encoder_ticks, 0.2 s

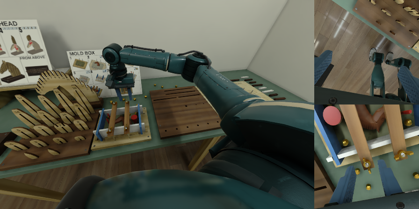R joints 89 26 -83 80 88 -97 -102, 531 -122 105, 0 0 -100, 42 91 0, 38. L joints -25 136 36 90 131 -92 25, 438 325 298, 0 0 -100, 0 -100 0, 110. Torso joints 377. Base. Head -31 43. Camera 100 -43 440, 62 -38 -68, -52 -85 0
3062,2346,1105,2953,3049,949,889,38,1769,3590,2455,3077,3533,1004,2334,110,377,0,0,2048,1690,2537

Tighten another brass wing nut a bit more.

3063,2345,1104,2954,3048,948,890,38,1768,3590,2455,3077,3533,1005,2334,110,377,0,0,2048,1691,2537
